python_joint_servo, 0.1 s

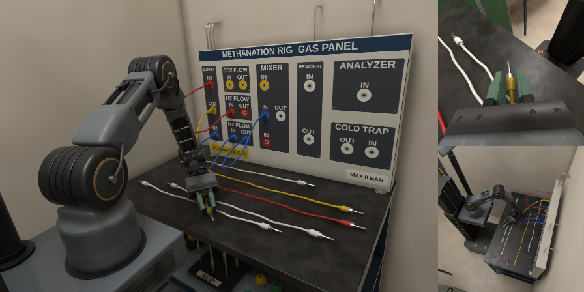R joints -16 56 102 150 -76 168, 379 -4 23, -53 -66 -53, -77 63 -1, 22. Torso joints 512. Base. Camera -157 -483 485, 74 57 -35, 58 -81 -10
arm.servo_j([-0.278, 0.977, 1.787, 2.615, -1.333, 2.937])
arm.gripper.move(0.022)
torso.move(0.512)
base.move(0.000, 0.000, 0.000)

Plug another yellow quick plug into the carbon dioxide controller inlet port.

arm.servo_j([-0.276, 0.984, 1.782, 2.618, -1.331, 2.929])
arm.gripper.move(0.000)
